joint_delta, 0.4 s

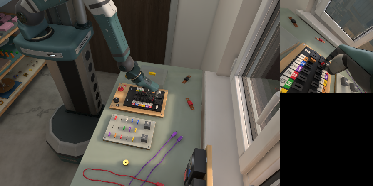R joints -83 56 107 -23 1, 119 566 761, 0 6 -100, 14 99 6, 0, tips 13 45 120, 16 63 127, 7 45 62. Torso joints 645. Base. Camera 801 658 1533, -66 -15 -73, -22 98 -1

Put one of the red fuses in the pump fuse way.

R499476511513500500t500501500i500500500m500500500 B500500500
